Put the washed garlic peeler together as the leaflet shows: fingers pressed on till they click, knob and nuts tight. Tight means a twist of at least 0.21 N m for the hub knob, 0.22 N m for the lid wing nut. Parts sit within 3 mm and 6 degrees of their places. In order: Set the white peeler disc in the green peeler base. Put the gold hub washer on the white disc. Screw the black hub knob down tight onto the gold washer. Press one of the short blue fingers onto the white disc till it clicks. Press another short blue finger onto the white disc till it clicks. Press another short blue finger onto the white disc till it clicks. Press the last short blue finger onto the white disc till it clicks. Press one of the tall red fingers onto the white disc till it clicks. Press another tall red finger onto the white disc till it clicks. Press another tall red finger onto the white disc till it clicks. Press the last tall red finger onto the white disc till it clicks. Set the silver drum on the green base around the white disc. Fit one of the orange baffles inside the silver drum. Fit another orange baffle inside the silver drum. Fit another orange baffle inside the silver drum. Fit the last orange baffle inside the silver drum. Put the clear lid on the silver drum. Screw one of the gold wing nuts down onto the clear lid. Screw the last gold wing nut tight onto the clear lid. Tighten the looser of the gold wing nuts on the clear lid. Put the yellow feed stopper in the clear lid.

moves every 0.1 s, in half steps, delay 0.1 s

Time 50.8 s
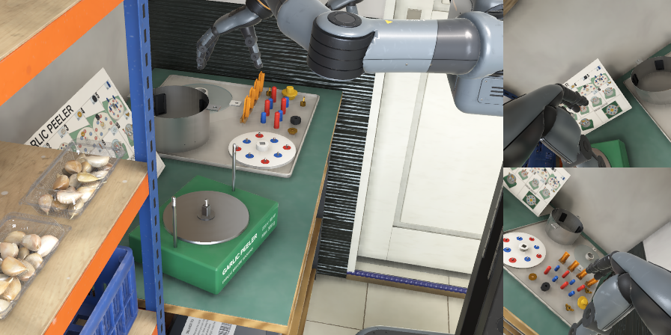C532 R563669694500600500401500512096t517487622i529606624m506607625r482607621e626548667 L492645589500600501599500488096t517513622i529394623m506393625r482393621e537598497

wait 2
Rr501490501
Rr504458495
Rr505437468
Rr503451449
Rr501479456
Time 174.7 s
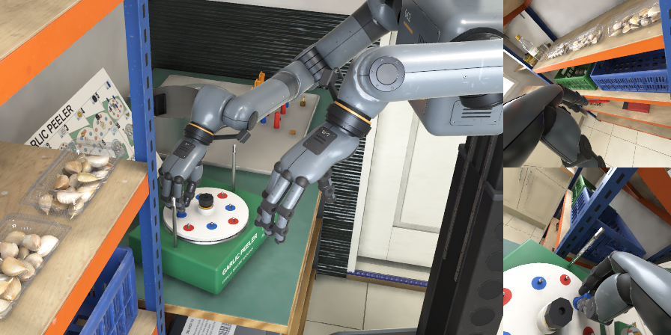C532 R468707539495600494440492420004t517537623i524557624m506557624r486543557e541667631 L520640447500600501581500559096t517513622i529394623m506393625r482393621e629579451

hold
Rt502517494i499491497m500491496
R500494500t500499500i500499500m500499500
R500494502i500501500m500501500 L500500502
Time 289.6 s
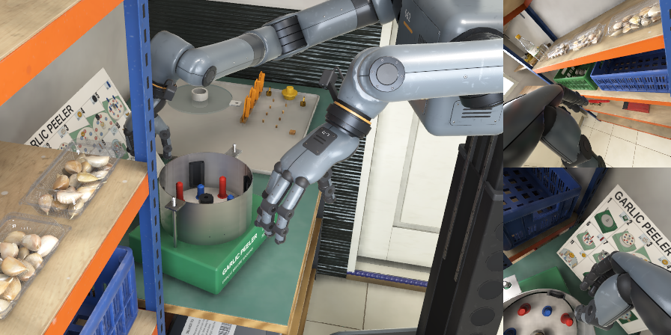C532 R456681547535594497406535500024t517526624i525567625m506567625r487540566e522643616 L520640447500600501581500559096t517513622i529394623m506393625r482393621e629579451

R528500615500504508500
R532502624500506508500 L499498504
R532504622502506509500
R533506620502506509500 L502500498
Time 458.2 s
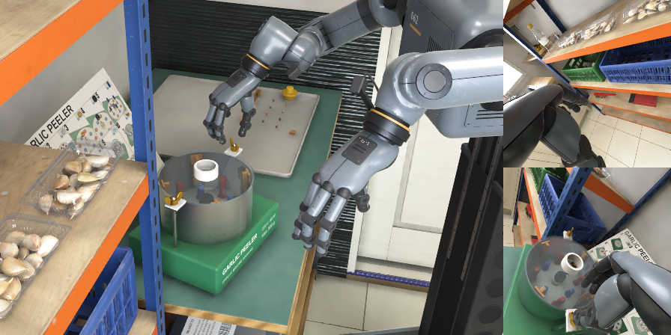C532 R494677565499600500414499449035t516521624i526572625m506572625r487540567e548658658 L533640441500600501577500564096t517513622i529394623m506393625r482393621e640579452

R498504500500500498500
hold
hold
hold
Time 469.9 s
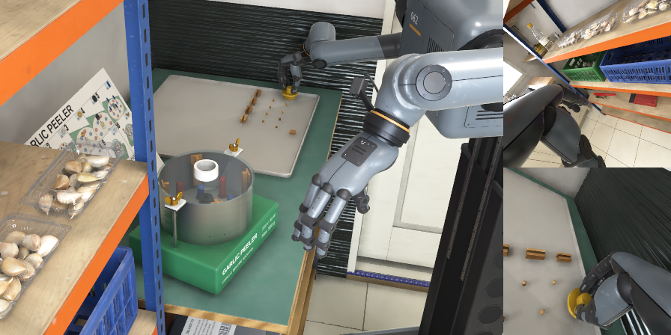C532 R535725723500600500438500579016t517528624i525560625m506561624r487540567e629658665 L533640441500600501577500564096t517513622i529394623m506393625r482393621e640579452

Rt500504499i500499499m500499499
Rt501512497i500497498m500496498r500500497
Rt501514496i500496498m500494498
R498486498500498500500r500500497
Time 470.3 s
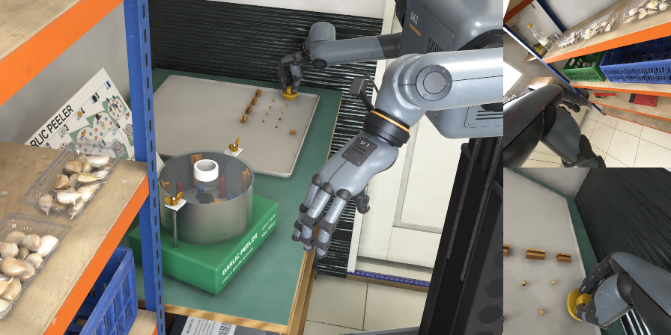C532 R534725723500600500438500579014t517530623i525559624m506561624r487540566e629658665 L533640440500600501577500564096t517513622i529394623m506393625r482393621e640579452

R495462493i499494498m500493498r500500497e510478512
R477450472500492500500t501511497m500493497r500500497
R451452442500482500500i499493498r500500497
R434456420500476500500t501512497m500493497r500500497
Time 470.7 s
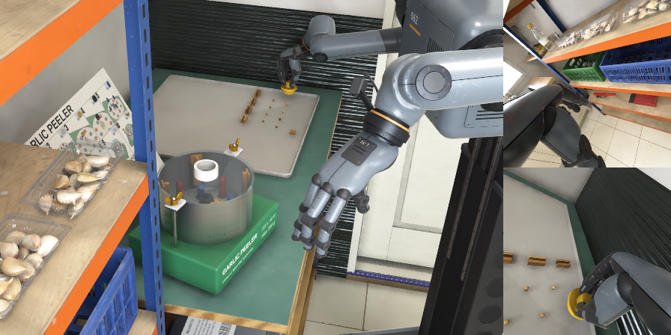C532 R532719721500600500436500577012t517531623i525559624m506561625r487540562e631654667 L533640441500600500577500564096t517513622i529394623m506393625r482393621e640579452

R427458414500476500500
R427460412500476498500t501515496i499493498m500492497r500501497
R430460411500474500500t501517495i499492497m500491496e462492524
R434460410500474500500
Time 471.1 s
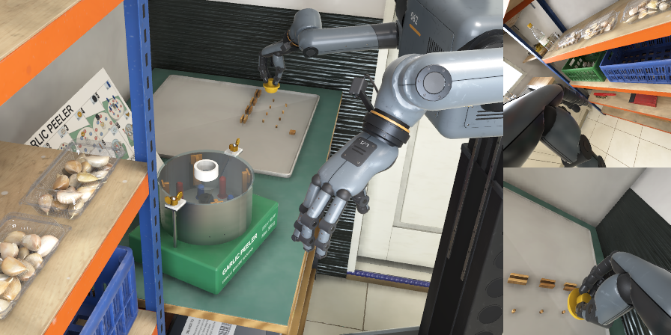C532 R517709702500600501423500564012t517531623i525559624m506560624r487541558e625654671 L533640440500600501577500564096t517513622i529394623m506393625r482393621e640579452

R434460410498474500500r500501499
R436462408498472500500
R439462405500472500500
R442462401500474500500
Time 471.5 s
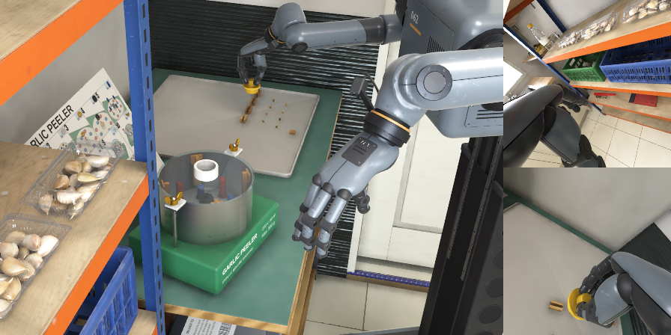C532 R501700679500600501411500545012t517531623i525558624m506560624r487542557e612653677 L533640440500600500577500564096t517513622i529394623m506393625r482393621e640579452

R446462400498474500500e436496519
R451464397498472502500e433494516
R454464395500472502500e430496509
R458464394500472500500e425496504
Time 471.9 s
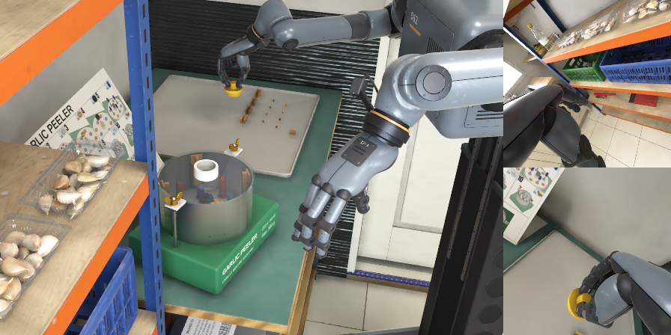C532 R489692657500600501403500525012t517531623i525558624m506560624r487542557e597652680 L533640441500600501577500564096t517513622i529394623m506393625r482393621e640579452

R463466391498472500500e424498500
R467468390498472500500
R474470388498472500500
R478470387500472502500
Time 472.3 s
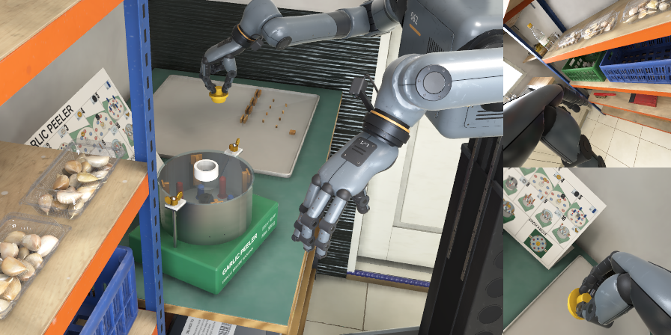C532 R482685636500600501400500507012t517531623i525558624m506560624r487542557e584652680 L533640441500600500577500564096t517513622i529394623m506393625r482393621e640579452

R482470385500472502500
R487472384498472500500
R491474383498474500500
R495474382498474500500
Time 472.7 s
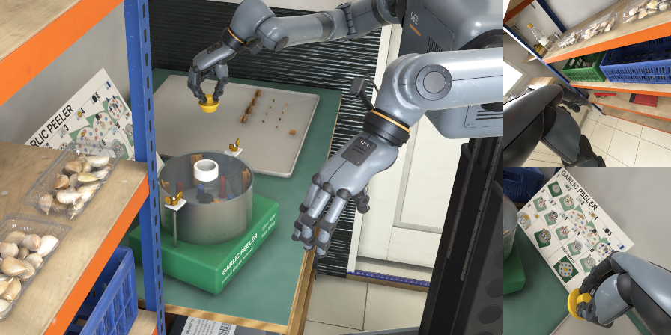C532 R478679610500600501401500486012t517531623i525558624m506560624r487542557e566653674 L533640441500600500577500564096t517513622i529394623m506393625r482393621e640579452

R497476383498472500500
R501478384500472502500
R506478382500474502500
R508478383498474500500
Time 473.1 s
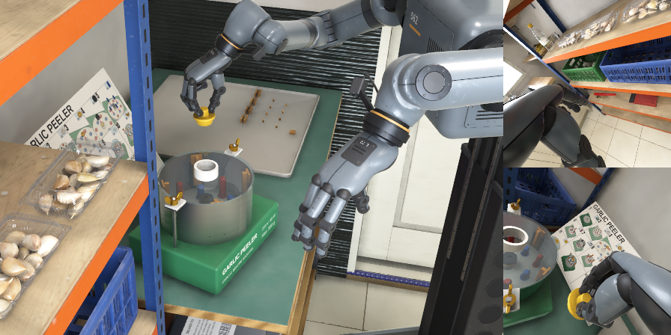C532 R477673581499600501407500463012t517531623i525558624m506560624r487542557e547656658 L533640440500600500577500564096t517513622i529394623m506393625r482393621e640579452

R509478383498474500500
R511482384500474500500
R513484386498476500500
R511488406498480502500
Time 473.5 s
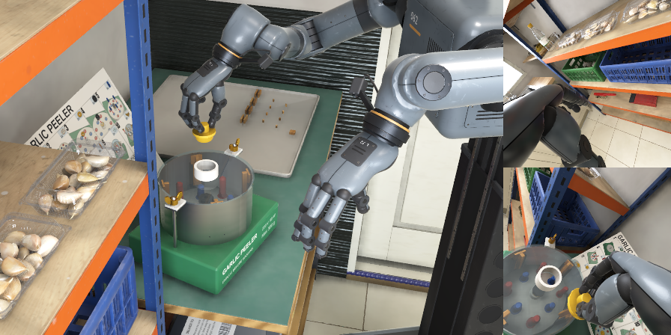C532 R480669555500600501416501446012t517531623i525558624m506560624r487542557e534655642 L533640440500600500577500564096t517513622i529394623m506393625r482393621e640579452

R508498436498486502500
R505506466498492500500
R503508488
hold
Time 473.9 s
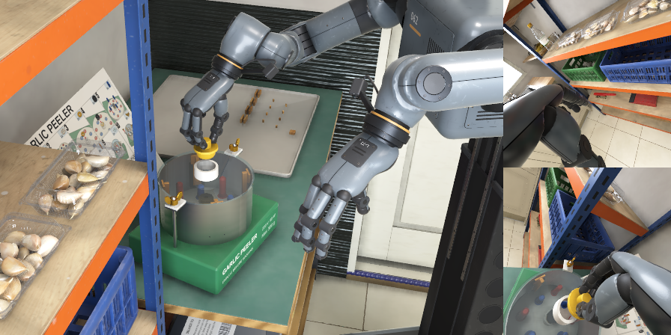C532 R481669542500600501421501438012t517531623i525558624m506560624r487542557e532655635 L533640440500600501577500564096t517513622i529394623m506393625r482393621e640579452

hold
hold
hold
R502514502498500498500
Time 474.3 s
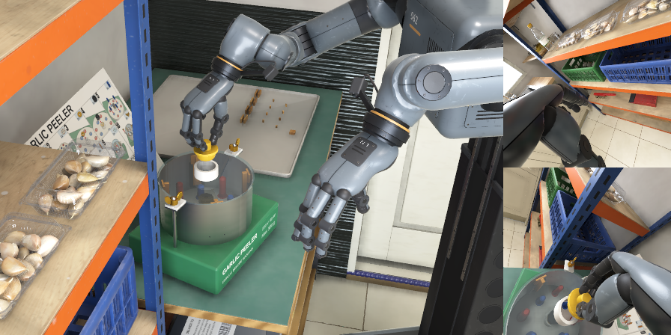C532 R481670542500600500421500438012t517531623i525558624m506560624r487542557e532655635 L533640440500600501577500564096t517513622i529394623m506393625r482393621e640579452

R501526504497500495500
R501524504
R500516502
R500514500
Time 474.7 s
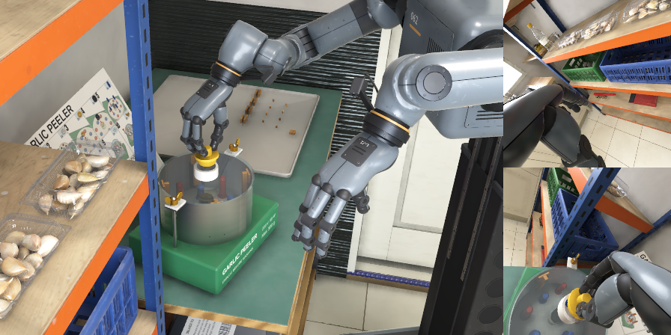C532 R481674543502600499421501438012t517531623i525558624m506560624r487542557e533656636 L533640441500600501577500564096t517513622i529394623m506393625r482393621e640579452

R500514498
R500514500
R500516502
R500516502
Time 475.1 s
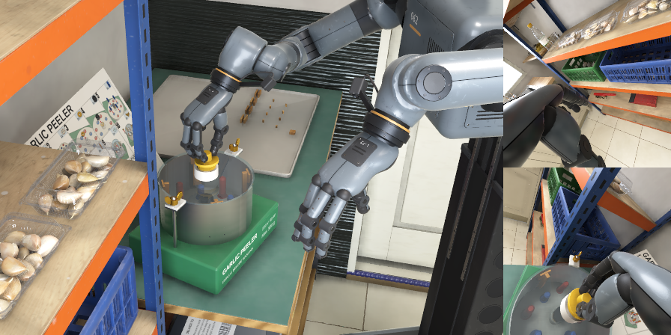C532 R481677543502600499421501438012t517531623i525558624m506560624r487542557e534658637 L533640440500600501577500564096t517513622i529394623m506393625r482393621e640579452

R500514500
hold
hold
Rt501513496i500495498m500493497r500501500
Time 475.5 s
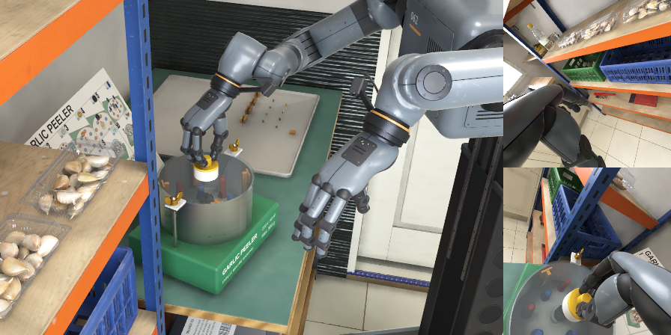C532 R481679543502600499421501438013t517530623i525559624m506560624r486543556e535658637 L533640440500600501577500564096t517513622i529394623m506393625r482393621e640579452

Rt500504499i500498499m500498499r500501500
Rt500499500i500501500m500501500r500499500
Rt500499500i500501500m500501500r500499500
Rt500498500i500502500m500502500
Rt500498500i500502500m500502500
Rt500495500i501508500m500506500r500500502
Rt500490500i501513500m500512500r500499505
Rt500486500i502516500m500515500r500498506
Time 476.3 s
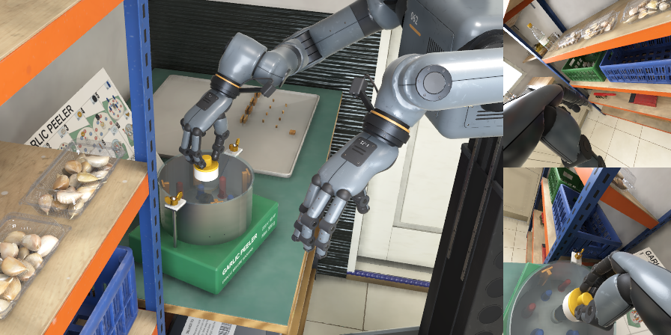C532 R481680543502600499421501438024t517525624i525565624m506566624r487542558e535659637 L533640440500600501577500564096t517513622i529394623m506393625r482393621e640579452

Rt500490500i501512500m500512500r500499506
Rr500500505
hold
Rr500500502
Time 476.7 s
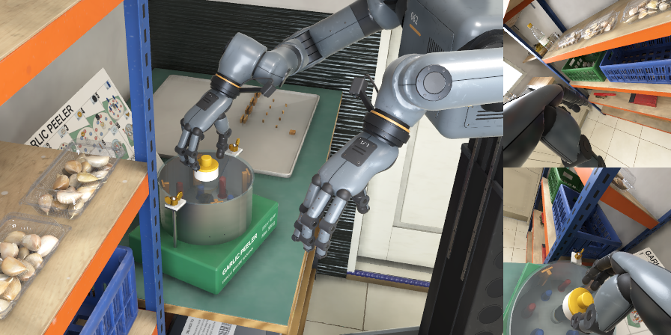C532 R481680543502600499421501438049t517514624i527579624m506580624r487540565e535659637 L533640440500600501577500564096t517513622i529394623m506393625r482393621e640579452

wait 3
R500494500
R500476500e489486502
R501456504
R498446526
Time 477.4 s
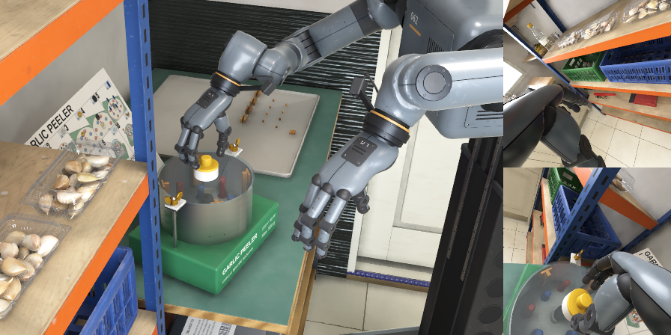C532 R481677543502600499421501438050t517513624i527580624m506580624r487540566e534657637 L533640440500600501577500564096t517513622i529394623m506393625r482393621e640579452

R497448552
R494460574
R493476589
R494482593
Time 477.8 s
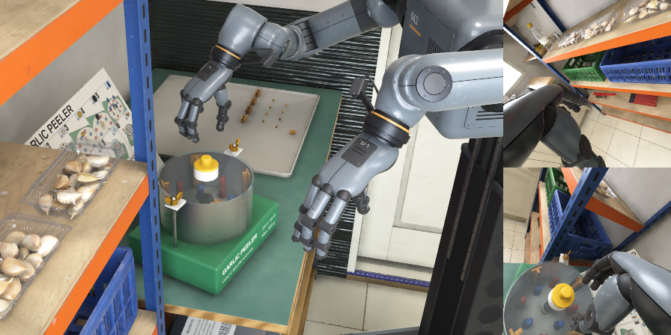C532 R480666555502600499421501438050t517513624i527580624m506580624r487540566e536653648 L533640440500600501577500564096t517513622i529394623m506393625r482393621e640579452

R493484595
R494484593
R493484587
R495486571
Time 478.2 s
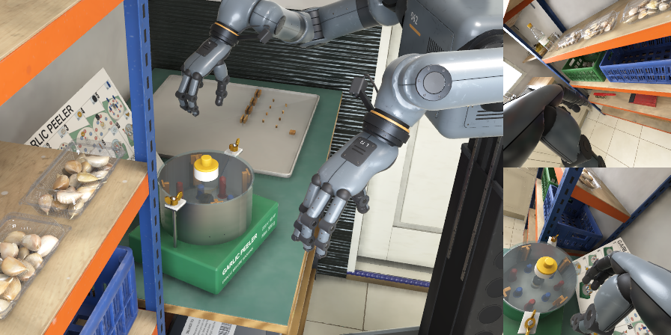C532 R479663574502600499421500438050t517513624i527580624m506580624r487540566e543651658 L533640441500600501577500564096t517513622i529394623m506393625r482393621e640579452

R497492551
R498496526
hold
hold
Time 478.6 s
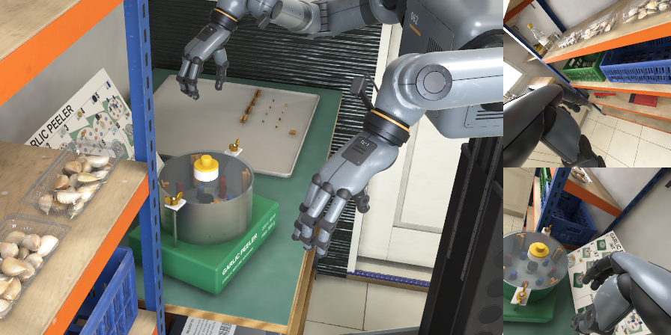C532 R478661585502600499421501438050t517513624i527580624m506580624r487540566e548649665 L533640441500600501577500564096t517513622i529394623m506393625r482393621e640579452

hold
hold
hold
hold
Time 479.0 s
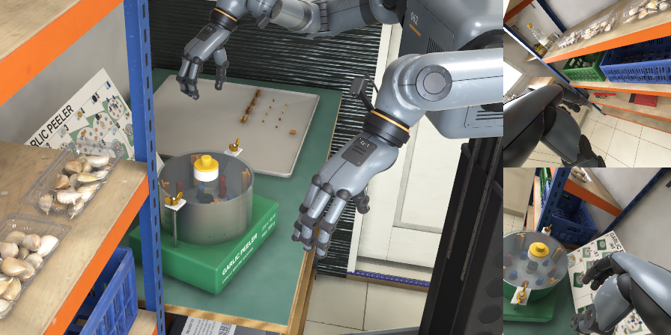C532 R478661585502600499421501438050t517513624i527580624m506580624r487540566e548649665 L533640440500600501577500564096t517513622i529394623m506393625r482393621e640579452

hold
hold
hold
hold
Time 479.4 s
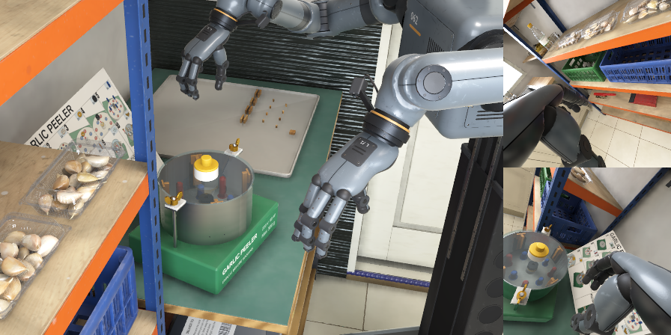C532 R478661585502600499421501438050t517513624i527580624m506580624r487540566e548649665 L533640440500600501577500564096t517513622i529394623m506393625r482393621e640579452

hold
hold
hold
hold
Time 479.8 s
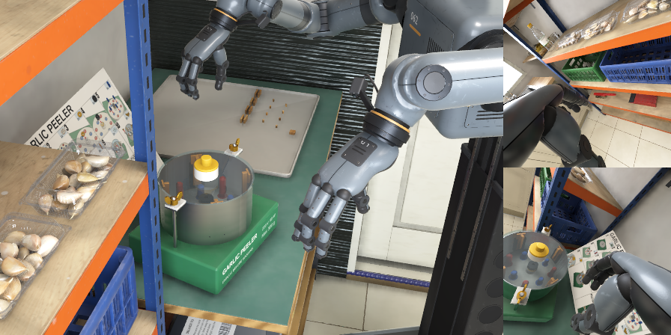C532 R478661585502600499421501438050t517513624i527580624m506580624r487540566e548649665 L533640440500600501577500564096t517513622i529394623m506393625r482393621e640579452

done
